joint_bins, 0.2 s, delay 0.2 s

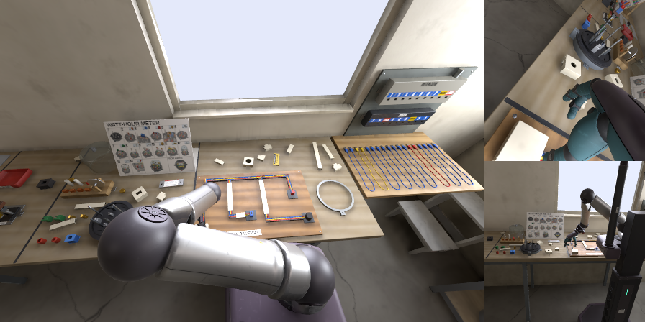R joints -82 57 -47 118 -66 -60 48, 307 352 925, -1 0 -100, 0 100 0, 68, tips 15 -2 125, 21 97 126, 6 66 115, -10 41 65, -22 39 59. Torso joints 792. Base. Head -4 51. Camera 17 151 1672, 63 -5 -77, -7 -100 0

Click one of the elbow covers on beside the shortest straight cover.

128 128 128 128 128 128 128 186 128 128 128 127 128 127 128 128 130 128 128 128 128 128 128 128 128 128 128 128 128
